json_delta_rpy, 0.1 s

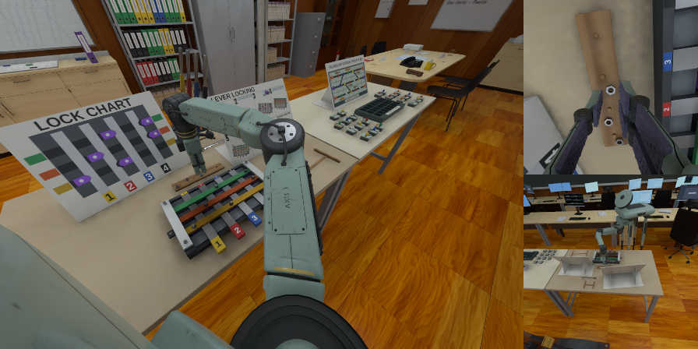R 596 499 54, 0 0 -100, -54 -84 0, 21. Base. Camera 230 37 514, 65 32 -68, 44 -90 0

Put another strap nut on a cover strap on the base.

{"arm": {"position": {"x": 0.0, "y": 0.0, "z": -1.9}}}
